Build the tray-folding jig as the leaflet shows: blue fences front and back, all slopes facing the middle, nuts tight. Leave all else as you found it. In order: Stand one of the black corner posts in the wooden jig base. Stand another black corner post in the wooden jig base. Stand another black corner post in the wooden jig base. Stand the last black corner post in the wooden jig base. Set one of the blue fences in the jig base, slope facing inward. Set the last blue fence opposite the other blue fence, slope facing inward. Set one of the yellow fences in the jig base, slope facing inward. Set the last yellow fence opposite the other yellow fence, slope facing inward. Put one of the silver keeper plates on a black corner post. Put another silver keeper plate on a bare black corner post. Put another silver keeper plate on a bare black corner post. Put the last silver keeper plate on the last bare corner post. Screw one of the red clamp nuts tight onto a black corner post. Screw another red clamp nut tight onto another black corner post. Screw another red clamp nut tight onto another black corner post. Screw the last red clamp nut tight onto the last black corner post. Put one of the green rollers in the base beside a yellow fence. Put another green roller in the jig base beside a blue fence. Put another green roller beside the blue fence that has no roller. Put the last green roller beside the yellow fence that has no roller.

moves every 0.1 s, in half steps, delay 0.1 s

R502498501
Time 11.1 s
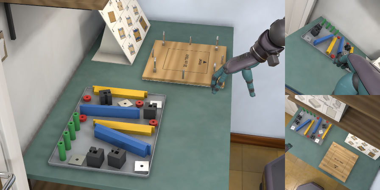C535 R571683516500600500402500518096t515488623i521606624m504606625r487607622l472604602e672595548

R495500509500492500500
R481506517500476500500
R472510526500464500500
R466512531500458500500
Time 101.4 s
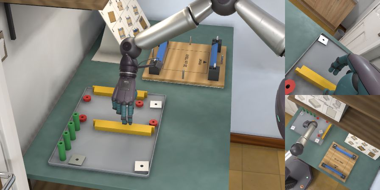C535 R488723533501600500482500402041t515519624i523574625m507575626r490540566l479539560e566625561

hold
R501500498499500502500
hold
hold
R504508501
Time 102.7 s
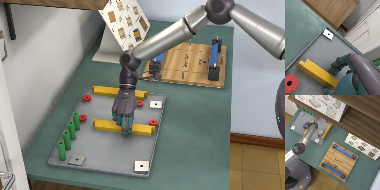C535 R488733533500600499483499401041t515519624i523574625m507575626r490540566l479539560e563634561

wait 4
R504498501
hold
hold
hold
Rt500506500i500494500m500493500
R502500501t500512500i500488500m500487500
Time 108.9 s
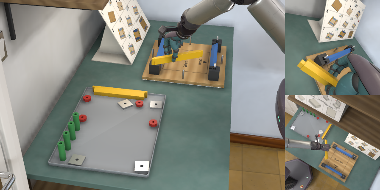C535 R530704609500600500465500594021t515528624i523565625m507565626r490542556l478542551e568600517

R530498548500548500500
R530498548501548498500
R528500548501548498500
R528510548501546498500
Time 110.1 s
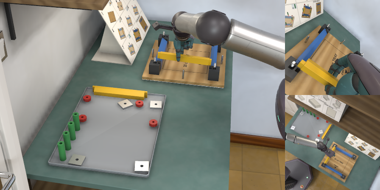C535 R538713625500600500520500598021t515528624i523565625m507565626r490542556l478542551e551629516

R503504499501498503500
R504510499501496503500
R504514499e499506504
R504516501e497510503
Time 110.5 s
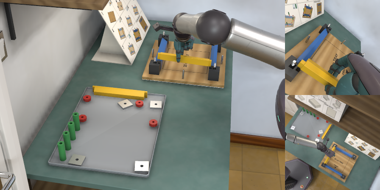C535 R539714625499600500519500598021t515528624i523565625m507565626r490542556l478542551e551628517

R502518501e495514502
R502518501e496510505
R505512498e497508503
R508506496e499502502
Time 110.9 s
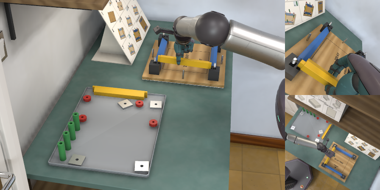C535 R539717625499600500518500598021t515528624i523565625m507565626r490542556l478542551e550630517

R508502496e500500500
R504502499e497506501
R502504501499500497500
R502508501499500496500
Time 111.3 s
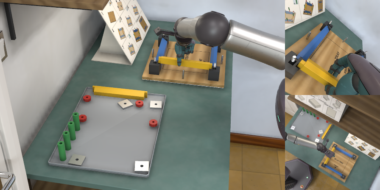C535 R540718625499600500518500598021t515528624i523565625m507565626r490542556l478542551e550630517

R500510500498500495500
R498512499498500495500
hold
hold
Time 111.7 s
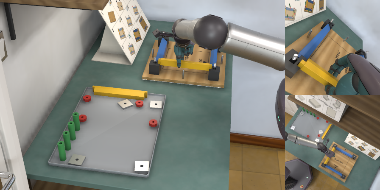C535 R539720625502600499518501598021t515528624i523565625m507565626r490542556l478542551e549633517

hold
hold
R502516501
R502532501
R502542501
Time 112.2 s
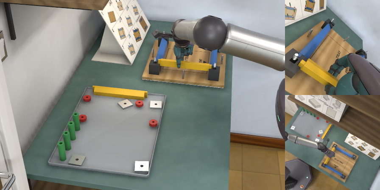C535 R539721625502600499518501598021t515528624i523565625m507565626r490542556l478542551e549634518

R502538501
R502530501
R503524499
hold
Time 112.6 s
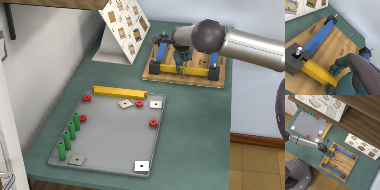C535 R539728625502600499518501598021t515528624i523565625m507565626r490542556l478542551e548637519

hold
hold
R502502501t501513496i499494498m499493497
Rt500499500i500499500m500499500
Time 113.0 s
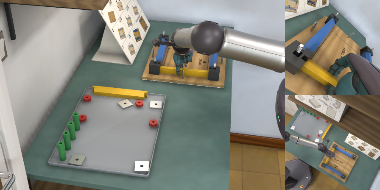C535 R539729625502600499518500598021t515528624i523565625m506564625r490542556l478542551e548638519

Rt500498500i500502500m500502500
Rt500497500i500505500m500505500
Rt500496500i500507500m500507500r500499502l500499501
Rt500496500r500497503l500500503
Rt500498501i500502501m500503500r500498506l500499503
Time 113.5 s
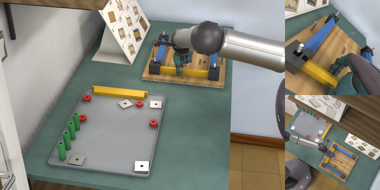C535 R539730625502600499518501598030t515524624i523569625m506569625r490542556l478542551e548639519

Rl501498506
Ri500499500r500500503
Rr500500502l500500503
R503482499r500500502l500500502
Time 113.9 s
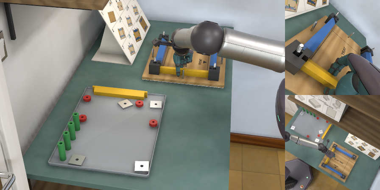C535 R539730625502600499518501598034t515522625i523571626m506572626r490540562l479539557e548639520

R503458499r500500502
R497424497r500500502
R492398493r500500502l501500501
R471394479e512464460
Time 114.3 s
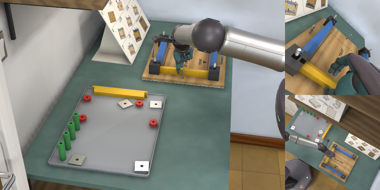C535 R539724625502600499518501598034t515522625i523571625m506572626r490540564l478539559e549635518

R442410459
R415440439
R398470427502500501500
R392488422
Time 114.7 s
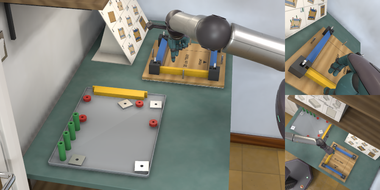C535 R531709619502600499518501598034t515522625i523571625m506572626r490540566l479539560e550631510

R388498421501500503500
R387498423
R388500421
R389500423499500502500e492544480
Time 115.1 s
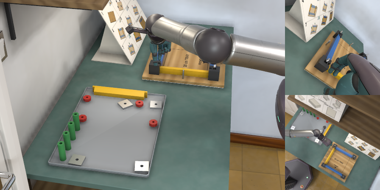C535 R512707606501600500518500598034t515522625i523571625m506572626r490540566l479539560e549636502

R390504421
R398526429499502502500
R413556438
R439580458499500502500
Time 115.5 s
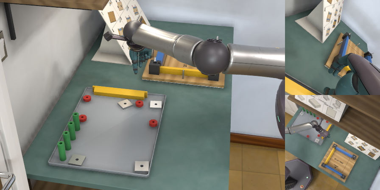C535 R493708593501600500519500598034t515522625i523571625m506572626r490540566l479539560e548644499

R466586476
R486568491
R497540497
hold
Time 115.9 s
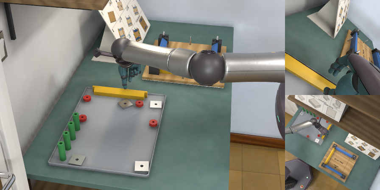C535 R484722587500600500519500598034t515522625i523571625m506572626r490540566l479539560e546653501

hold
hold
R504508501t500503500m500499500
R504518501t500507499i500498500m500497499r500500499l500500499
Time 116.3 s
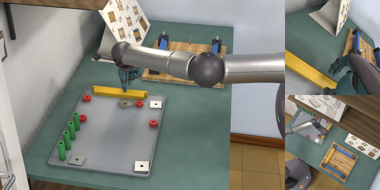C535 R484724587500600500519500598034t515522625i523571625m506572626r490540566l479539560e546654501

R504530501t500502500i501500500m500499500r500501500l500499500
R503532503i500499500m500498500
R502526507r500500501
R505514510m500499500
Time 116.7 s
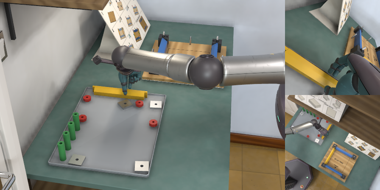C535 R484729587500600500519500598029t515525625i524570625m506570625r490541566l479539560e546656501

R504504514
R505500517
R505500517l500501500
R505502517
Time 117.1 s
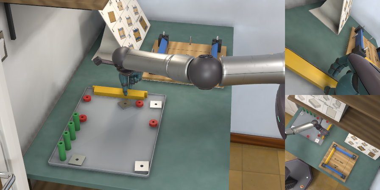C535 R485730589500600500519500598030t515524625i523570625m506569625r490540566l479538560e546657503

R504506512
R504512508t501501499e499518504
R503516503
R504520501t501503499
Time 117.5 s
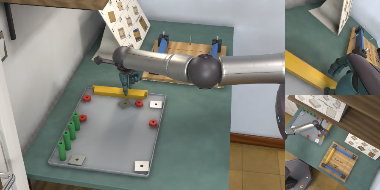C535 R485731591500600500518500598032t514522625i523570625m506569625r490540566l479539560e546657504

hold
Rt501504500
R505516504t502504500
hold
Rt502504501
hold
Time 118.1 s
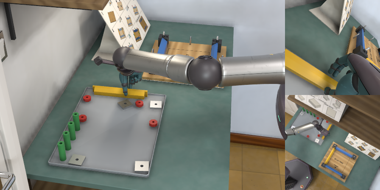C535 R485731591500600499518501598031t514523624i523570625m506569625r490540566l479539560e546659504

R505500504t503502501i500502500m500502500
R505476504
R486456504
R451444500
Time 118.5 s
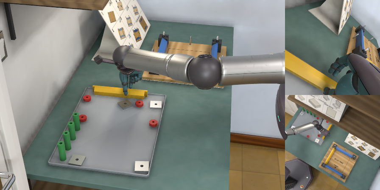C535 R485730591500600499519501598033t516523625i523571625m506571625r490540566l479539560e546658504

R427454498502498501500t499500500
R420480500502496501500t499498500
R439498500
R466504501t499498500
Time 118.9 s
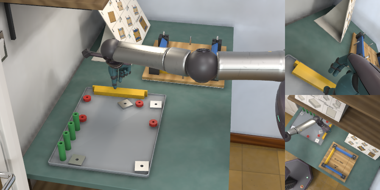C535 R473723591500600500517500598033t516523625i523571625m506571625r490540566l479539560e545658513

hold
hold
hold
hold
R502514501t500504499i500499500m500499500
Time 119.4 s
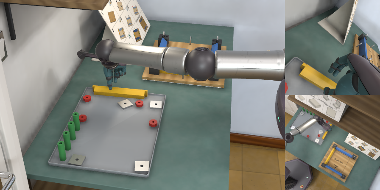C535 R470724591500600501517499599034t515522625i523571625m506571625r490540566l479539560e545660519

R502526501498500499500t500509498i500497499m500497499r500500498l500500499
R502534501t500503500i500499500m500499500r500500499l500499500
R503530499498498499500t500506499i500498500m500497499r500500499l500500499
R504520495t500496501i500500501m500500501r500500501l500500501
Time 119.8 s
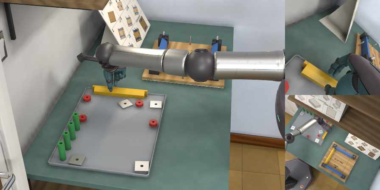C535 R470728591500600500517500599027t515528624i523570625m506569625r490540565l478539559e545662521

R501510490
R501504485
R500502483
R500502483m500499499
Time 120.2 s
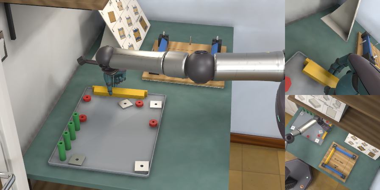C535 R470730589500600500516500599030t515525624i524570626m506570626r490540566l478539560e545663520

R501502485
R501506490
R502510494
R503514499
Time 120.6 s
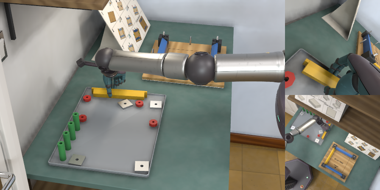C535 R469731587500600500516500599030t515524625i523570626m506570625r490540566l478539560e545663519

R502514501
R504510501
hold
hold
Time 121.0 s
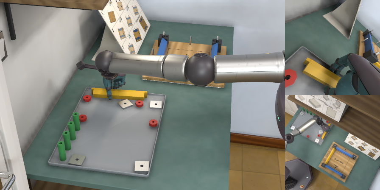C535 R469733587501600500516500599030t515524625i523570626m506569625r490540566l478539560e545665519

hold
Rt500505500i500494500m500496501
R502498501
Rt500505500i500493500m500495500
Rt500505499i500497499m500497499l501500499
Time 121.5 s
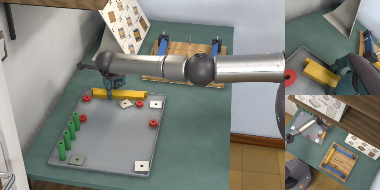C535 R469733587500600500516500599025t515527625i524566626m506567626r490540566l478539560e545665519

Rt501515496i499493498m500493497r500500498l501500498
Rt502525491i498489496m499489495r500500497l501500497
R502494501t503528489i498487495m499488494
R504470501t503528490i498485495m499486494r500500497l501500497
R504440501t503527490r500500497
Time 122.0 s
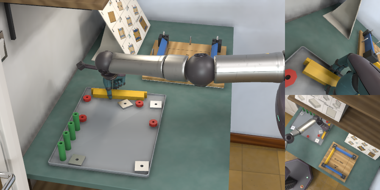C535 R469733587500600500516500599022t515529624i523565626m506566625r490540564l479539558e545665519

R506404502l500500498e498456482
R510382508r500500497l500500498e501442484
R522372522e503434486
R537380540r500501497l500501498
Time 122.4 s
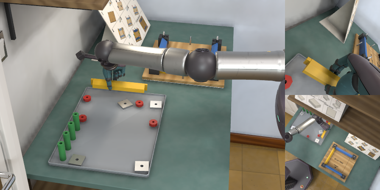C535 R470721587500600500516500599021t515529624i523565625m506565625r490540560l479539555e545658516

R557412566
R574448587500502500500
R586476600r499501498l500501498
R592490606
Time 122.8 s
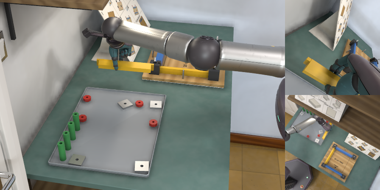C535 R477704597500600499516501599021t515529624i523565625m506565625r491541558l479540553e546647515

R594496607
R594498609r500502499l500501499e503490539
R592500608e505492546
R592498608502502501500
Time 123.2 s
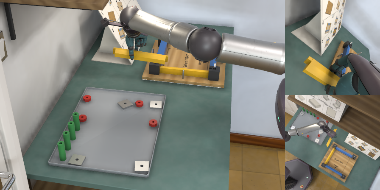C535 R492703615500600499517501599021t515529624i523565625m506565625r490542556l478541551e547642519

R592498608
R592498606
R592498606
R590496605500502500500
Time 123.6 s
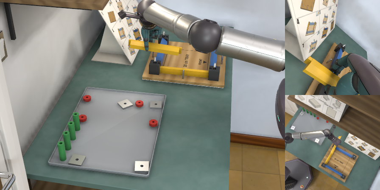C535 R506704631500600500518500598021t515529624i523565625m506565625r490543556l478542551e548640528

R592498606e522498582
R592498608e526506585
R592498606e531504587
R590498605e537506589
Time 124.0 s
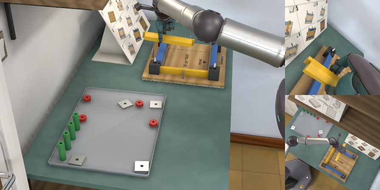C535 R521703649500600499518501598021t515529624i523565625m506565625r490543556l478542551e552639542

R590498605
R590498605502502501500
R589508603
R582522594
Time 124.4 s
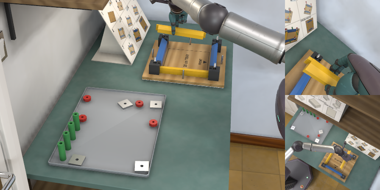C535 R538704670500600499519501598021t515529624i523565625m506565625r490543556l478542551e559640558

R558542565
R531554532
R510544508
hold
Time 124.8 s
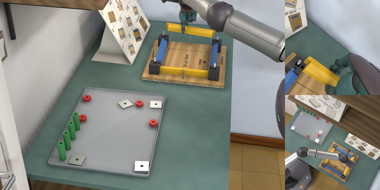C535 R548710683500600499519501598021t515529624i523565625m506565625r490543556l478542551e566645570

hold
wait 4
R501496496
hold
hold
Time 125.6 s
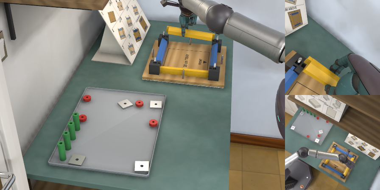C535 R548713683500600500519500598021t515529624i523565625m506565625r490543556l478542551e566646570

hold
R499498497501502496500
R499502497503504492500
R498504495502506488500
R499506496501506490500
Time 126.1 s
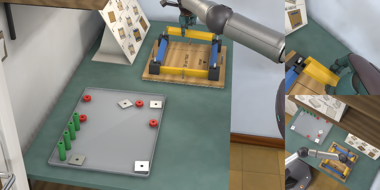C535 R548713683501600500520499598021t515529624i523565625m506565625r490543556l478542551e566647570

R499508496503504492500
R501510498501502496500
R501516498
R503518499
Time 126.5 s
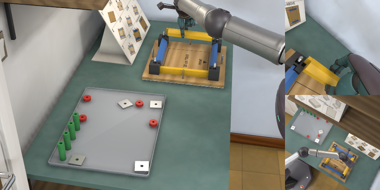C535 R548715683506600501523497597021t515529624i523565625m506565625r490543556l478542551e565650569

R508512496
R508506496
R508500496
R505500498
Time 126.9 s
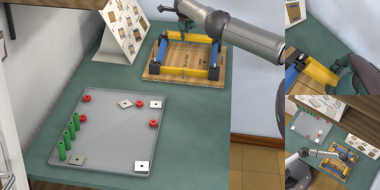C535 R548718683507600501523497597021t515529624i523565625m506565625r490543556l478542551e565652570

R503502497499500497500m500487495
R501506498499500496500
R499508497500500494500
R496510499500500494500
